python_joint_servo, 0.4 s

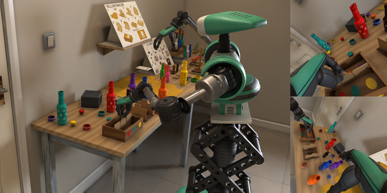R joints 9 81 38 118 101 -93 1, 385 -352 387, -1 0 -100, 88 48 -1, 96, tips 15 -12 123, 21 106 124, 4 106 125, -13 107 122, -28 104 102. L joints 71 47 -81 114 32 -62 64, 525 81 100, 11 -5 -99, -97 22 -12, 0, tips 15 -38 124, 24 -52 126, 7 -52 126, -10 -43 56, -22 -42 51. Torso joints 242. Base. Camera 122 1591 822, 18 -91 -36, -98 -21 5
right.servo_j([0.153, 1.406, 0.670, 2.066, 1.769, -1.623, 0.011])
right.gripper.move(0.096)
right.move_thumb(0.015, -0.012, 0.123)
right.move_index(0.021, 0.106, 0.124)
right.move_middle(0.004, 0.106, 0.125)
right.move_ring(-0.013, 0.107, 0.122)
right.move_little(-0.028, 0.104, 0.102)
left.servo_j([1.240, 0.821, -1.415, 1.983, 0.561, -1.089, 1.113])
left.gripper.move(0.000)
left.move_thumb(0.015, -0.038, 0.124)
left.move_index(0.024, -0.052, 0.126)
left.move_middle(0.007, -0.052, 0.126)
left.move_ring(-0.010, -0.043, 0.056)
left.move_little(-0.022, -0.042, 0.051)
torso.move(0.242)
base.move(0.000, 0.000, 0.000)

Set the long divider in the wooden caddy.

right.servo_j([0.153, 1.407, 0.670, 2.065, 1.769, -1.623, 0.011])
left.gripper.move(0.007)
left.move_thumb(0.015, -0.032, 0.124)
left.move_index(0.024, -0.058, 0.125)
left.move_middle(0.007, -0.059, 0.125)
left.move_ring(-0.010, -0.043, 0.058)
left.move_little(-0.022, -0.041, 0.052)
